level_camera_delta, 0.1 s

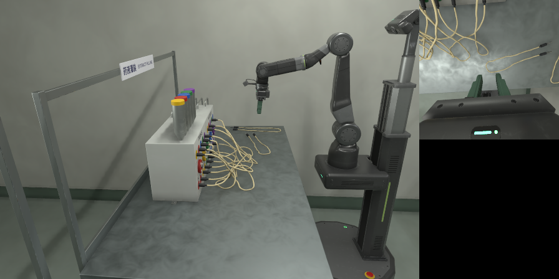R 252 429 1542, -9 100 1, 11 0 99, 30. Base. Camera 686, -2 36 93, 100 5 0

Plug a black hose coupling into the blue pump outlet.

R499500500500500500500 B500479500
